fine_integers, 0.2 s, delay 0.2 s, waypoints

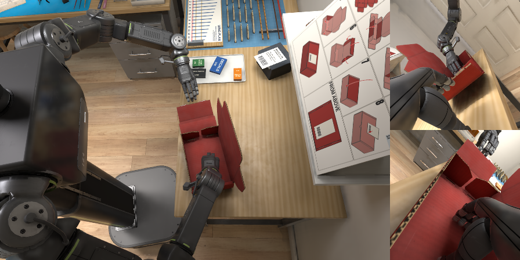R 410 -30 814, 1 1 -100, 14 99 1, 60, tips 12 1 104, 18 74 105, 3 75 105, -10 77 102, -23 78 91. L 388 288 870, 4 -44 -90, -10 89 -44, 81, tips 12 11 103, 18 -89 104, 3 -89 105, -11 -90 102, -24 -87 86. Base. Camera 409 -300 1723, -2 44 -90, 98 -16 -10
40990,-3046,81409,2180,31286,159,6040,1234,133,10393,1760,7412,10519,319,7455,10464,-1035,7686,10231,-2315,7809,9061,38803,28824,86965,-1663,30439,-7015,8060,1246,1086,10283,1811,-8910,10425,338,-8934,10532,-1057,-9020,10234,-2376,-8747,8600,0,0,0

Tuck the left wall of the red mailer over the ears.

40918,-3220,80210,2188,31362,-91,6011,1235,276,10420,1753,7535,10533,306,7455,10479,-1032,7724,10172,-2310,7829,9066,39131,27755,85965,-1667,30470,-6960,7288,1245,85,10483,1811,-8110,10525,338,-8134,10532,-1057,-8120,10234,-2376,-8147,8900,-5,8,3
